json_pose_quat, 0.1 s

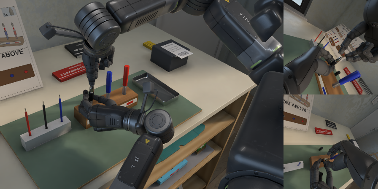R 523 -47 959, 0 0 -100, 59 -81 0, 18, tips 15 30 124, 24 63 126, 7 63 125, -10 40 66, -22 39 59. L 520 -41 891, 85 -49 -21, -50 -87 0, 9, tips 15 -34 124, 23 -58 125, 6 -58 125, -10 -43 56, -22 -42 51. Base. Camera 135 432 1376, 35 -72 -60, -85 -51 12
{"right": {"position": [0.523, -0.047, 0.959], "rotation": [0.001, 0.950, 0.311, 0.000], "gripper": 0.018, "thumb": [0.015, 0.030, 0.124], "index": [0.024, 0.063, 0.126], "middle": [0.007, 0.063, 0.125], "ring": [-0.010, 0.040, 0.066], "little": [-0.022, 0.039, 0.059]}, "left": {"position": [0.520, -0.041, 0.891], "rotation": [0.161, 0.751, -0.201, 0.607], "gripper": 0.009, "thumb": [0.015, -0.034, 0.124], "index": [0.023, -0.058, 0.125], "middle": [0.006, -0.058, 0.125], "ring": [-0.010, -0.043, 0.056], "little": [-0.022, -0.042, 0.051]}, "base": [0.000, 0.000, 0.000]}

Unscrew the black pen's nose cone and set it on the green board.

{"right": {"position": [0.522, -0.046, 0.953], "rotation": [0.002, 0.998, 0.056, 0.002], "little": [-0.021, 0.039, 0.059]}, "left": {"position": [0.520, -0.040, 0.891], "rotation": [0.161, 0.751, -0.201, 0.608], "gripper": 0.000, "thumb": [0.016, -0.052, 0.117], "index": [0.021, -0.047, 0.122], "middle": [0.006, -0.051, 0.122]}}
